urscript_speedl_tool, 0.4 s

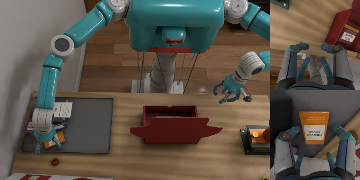R -398 1053 366, -23 97 -9, -36 -17 -92, 101, tips 0 -57 123, 59 0 123, 0 58 123, -57 0 123. L 381 931 526, -22 97 -10, -42 -19 -89, 45, tips 0 29 123, 29 0 123, 0 -29 123, -29 0 123. Base. Camera 1899, 0 86 51, 100 0 0

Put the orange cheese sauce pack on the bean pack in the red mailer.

speedl(in_tool([0.001, 0.000, 0.000, -0.01, 0.00, -0.01]), a=5) # right
rq_move(104) # right
set_thumb([0.000, 0.003, 0.000]) # right
set_index([-0.020, 0.000, -0.001]) # right
set_middle([0.000, -0.026, 0.000]) # right
set_ring([0.014, 0.000, 0.000]) # right
speedl(in_tool([0.000, 0.000, 0.000, 0.00, 0.00, 0.00]), a=5) # left
rq_move(164) # left
set_thumb([0.000, 0.000, 0.000]) # left
set_index([0.000, 0.000, 0.000]) # left
set_middle([0.000, 0.000, 0.000]) # left
set_ring([0.000, 0.000, 0.000]) # left
set_base([0.000, 0.000, 0.000])
